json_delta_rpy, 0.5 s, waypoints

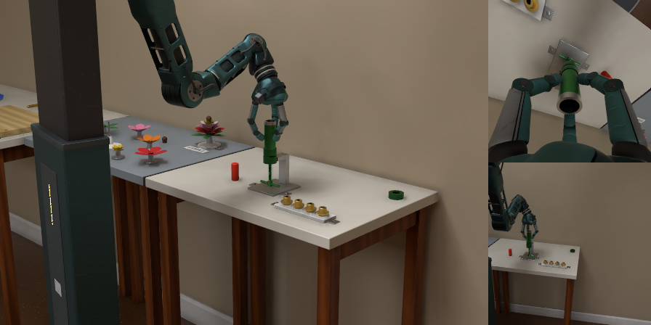R 452 22 159, 0 0 -100, -16 99 -1, 29, tips 0 -23 152, 20 11 152, -20 11 153. Base. Camera -654 -1651 663, 50 82 -28, 85 -52 -1

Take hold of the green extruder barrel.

{"arm": {"position": {"x": -0.3, "y": 0.5, "z": -0.5}, "rotation": {"roll": 0.5, "pitch": 0.1, "yaw": 52.9}, "grip": 0.19, "thumb": {"thumb_x": 0.0, "thumb_y": 0.4, "thumb_z": 1.0}, "index": {"index_x": -0.9, "index_y": -0.4, "index_z": -0.2}, "middle": {"middle_x": 2.1, "middle_y": -1.5, "middle_z": -0.2}}, "base": {"forward": 0.1, "left": 0.0, "turn_left": 0.0}}
